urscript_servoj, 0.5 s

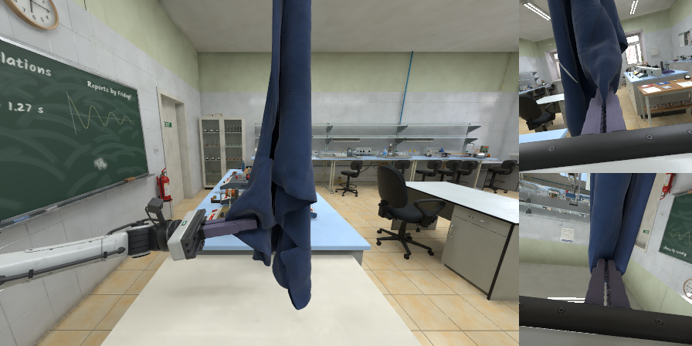R joints 156 15 -94 57 -95 63 -139, 538 -64 1693, 98 19 -3, -19 98 -1, 5. L joints 97 45 -107 86 27 50 -115, 537 19 1217, 6 -99 14, -100 -7 -5, 4. Torso joints 392. Base. Head 0 12. Camera 163 0 1415, 98 0 -21, 0 -100 0
servoj([2.7300, 0.2542, -1.6482, 0.9994, -1.6503, 1.1038, -2.4193]) # right
rq_move(245) # right
servoj([1.6928, 0.7847, -1.8653, 1.5016, 0.4667, 0.8789, -2.0127]) # left
rq_move(247) # left
set_torso([0.392])
set_base([0.000, 0.000, 0.0000])
set_head([-0.0002, 0.2121])

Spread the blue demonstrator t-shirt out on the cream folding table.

servoj([2.7255, 0.3653, -1.6132, 1.0621, -1.5683, 1.1769, -2.5408]) # right
rq_move(249) # right
servoj([1.9689, 0.9381, -1.9910, 1.6067, 0.2785, 0.8228, -1.8568]) # left
rq_move(255) # left
set_torso([0.394])
set_head([-0.0002, 0.2145])
